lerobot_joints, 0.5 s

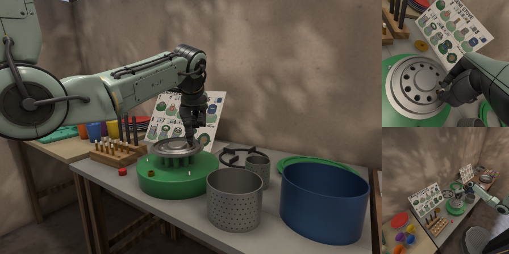R joints -2 -4 110 22 -76 -36, 511 100 151, 0 0 -100, 79 62 0, 3, tips 20 40 149, 22 68 151, 8 54 76, -14 52 68. Torso joints 778. Base. Camera 51 -386 357, 67 70 -25, 72 -69 -3
{"j1.pos": -1.6, "j2.pos": -4.2, "j3.pos": 110.1, "j4.pos": 21.6, "j5.pos": -75.7, "j6.pos": -36.1, "grip.pos": 2, "thumb_x.pos": 19.8, "thumb_y.pos": 39.5, "thumb_z.pos": 148.9, "index_x.pos": 22.1, "index_y.pos": 68.5, "index_z.pos": 151.0, "middle_x.pos": 7.9, "middle_y.pos": 53.9, "middle_z.pos": 75.8, "ring_x.pos": -13.7, "ring_y.pos": 52.2, "ring_z.pos": 67.5, "t1.pos": 778.1, "forward.pos": 0.0, "left.pos": 0.0, "turn_left.pos": 0.0}

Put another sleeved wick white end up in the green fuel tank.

{"j1.pos": -12.8, "j2.pos": -4.0, "j3.pos": 113.5, "j4.pos": 16.7, "j5.pos": -76.9, "j6.pos": -27.0, "grip.pos": 18, "thumb_x.pos": 19.7, "thumb_y.pos": 27.5, "thumb_z.pos": 148.9, "index_x.pos": 19.8, "index_y.pos": 82.8, "index_z.pos": 150.4, "middle_x.pos": 8.0, "middle_y.pos": 50.9, "middle_z.pos": 87.0, "ring_x.pos": -13.7, "ring_y.pos": 48.8, "ring_z.pos": 78.1, "t1.pos": 778.1, "forward.pos": 0.0, "left.pos": 0.0, "turn_left.pos": 0.0}
